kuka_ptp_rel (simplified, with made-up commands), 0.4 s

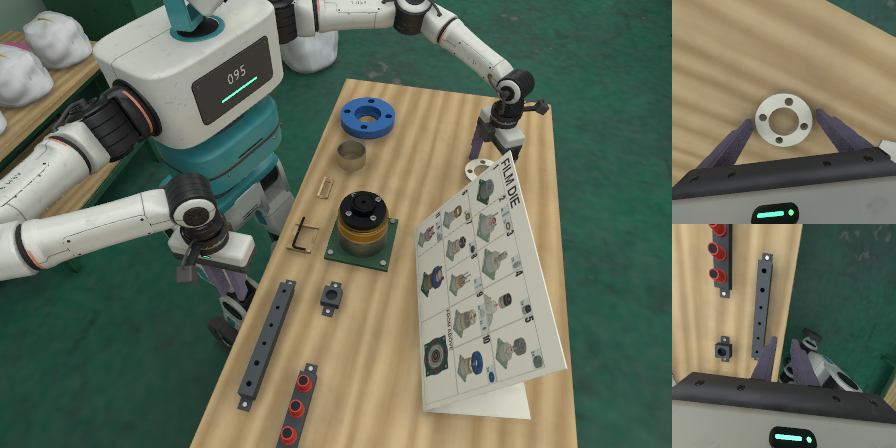R joints 114 70 -109 131 -82 88 -52, 337 -280 127, 0 0 -100, -93 -36 -1, 26. L joints 92 42 -111 55 -77 74 -118, 580 400 14, 0 0 -100, 78 -63 0, 118. Torso joints 386. Base. Camera 734 -472 824, -37 49 -79, 82 58 -3

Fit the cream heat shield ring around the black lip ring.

L: PTP_REL {A1 -0.03, A2 -0.06, A3 0.00, A4 -0.10, A5 0.02, A6 0.04, A7 -0.05}
L: GRIP(96.0)
